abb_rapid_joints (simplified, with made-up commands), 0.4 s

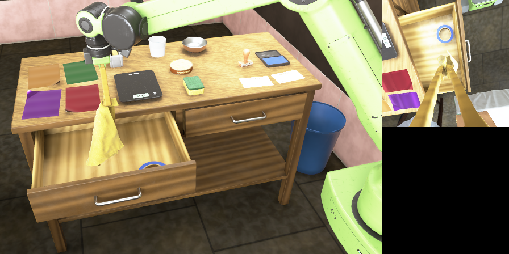R joints 39 39 112 0 89 -39, 704 -530 341, -1 -1 -100, 0 100 -1, 2. Torso joints 169. Camera 726 498 999, -21 -77 -61, -96 26 1
MoveAbsJ [38.8,39.1,112.1,0.0,89.3,-39.0], v10, fine, tool0;
g_MoveTo 1.7;
Set_torso [168.9];

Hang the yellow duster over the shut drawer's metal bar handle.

MoveAbsJ [43.4,30.8,111.1,-0.1,89.3,-43.6], v300, fine, tool0;
g_MoveTo 0.3;
